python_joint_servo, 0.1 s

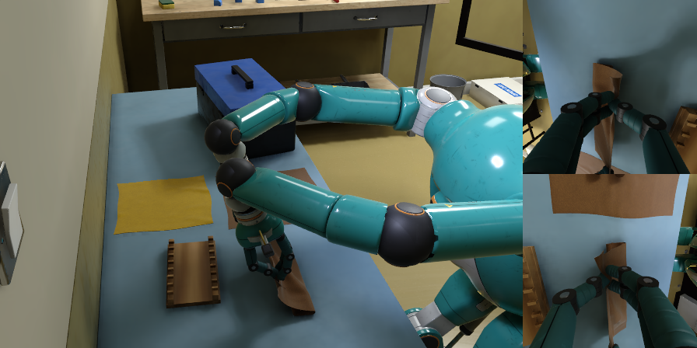R joints 122 41 -75 62 110 -107 -129, 556 -79 80, -33 0 -94, -94 0 33, 0, tips 0 -8 145, 12 2 147, -12 3 146. L joints 127 44 -84 65 -63 102 49, 555 91 84, -32 -1 -95, 95 0 -32, 0, tips 0 7 145, 12 -2 147, -12 -2 146. Torso joints 338. Base. Camera 736 892 788, -16 -85 -51, -98 19 0
right.servo_j([2.127, 0.712, -1.303, 1.084, 1.915, -1.868, -2.250])
right.gripper.move(0.000)
right.move_thumb(0.000, -0.008, 0.145)
right.move_index(0.012, 0.002, 0.147)
right.move_middle(-0.012, 0.003, 0.146)
left.servo_j([2.210, 0.771, -1.473, 1.130, -1.103, 1.780, 0.862])
left.gripper.move(0.000)
left.move_thumb(0.000, 0.007, 0.145)
left.move_index(0.012, -0.002, 0.147)
left.move_middle(-0.012, -0.002, 0.146)
torso.move(0.338)
base.move(0.000, 0.000, 0.000)

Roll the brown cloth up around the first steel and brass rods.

right.servo_j([2.119, 0.662, -1.315, 0.980, 1.901, -1.888, -2.308])
right.move_thumb(0.000, 0.013, 0.134)
right.move_index(0.012, -0.016, 0.137)
right.move_middle(-0.012, -0.011, 0.138)
left.servo_j([2.192, 0.719, -1.485, 1.025, -1.112, 1.805, 0.806])
left.move_thumb(0.000, -0.014, 0.133)
left.move_index(0.012, 0.015, 0.137)
left.move_middle(-0.012, 0.013, 0.139)
